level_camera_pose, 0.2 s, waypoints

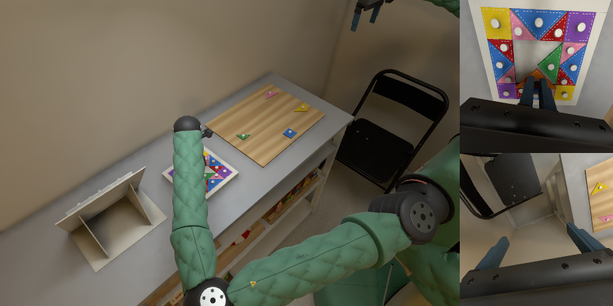R 548 606 1245, 0 100 0, -81 0 -58, 110. L -132 863 673, 0 100 0, 57 0 -82, 11. Camera 912, 0 75 66, 100 1 0
R637651561500600500419500442110 L467716418500600500557500418011

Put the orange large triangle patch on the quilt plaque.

L467717418500600500557500418009
